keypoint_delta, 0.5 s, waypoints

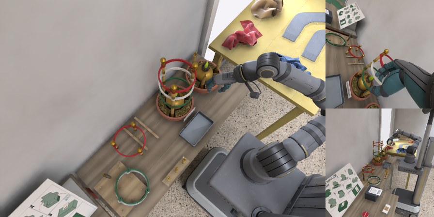R 191 766 398, -11 99 2, -98 -11 16, 26, tips 13 20 105, 20 59 106, 6 58 105. Base. Camera 1106, -1 92 39, 100 2 0

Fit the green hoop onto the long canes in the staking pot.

R404531363474500500486493462t500500500i500500500m500500500 B500500500
